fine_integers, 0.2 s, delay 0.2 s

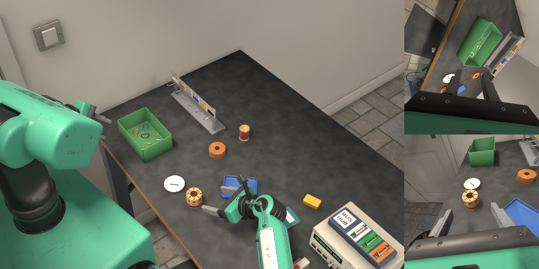R 541 57 83, -5 87 -49, 100 6 -1, 81. L 451 443 193, 65 -17 -74, 76 22 61, 42. Camera -70 -477 1210, 50 48 -72, 68 -74 -2
54087,5710,8347,-15295,-16087,-8775,8100,45067,44295,19348,15805,18694,4125,4195

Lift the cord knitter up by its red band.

53381,7494,4782,-15178,-16370,-8683,8100,44971,44493,16599,14606,19762,3340,4195
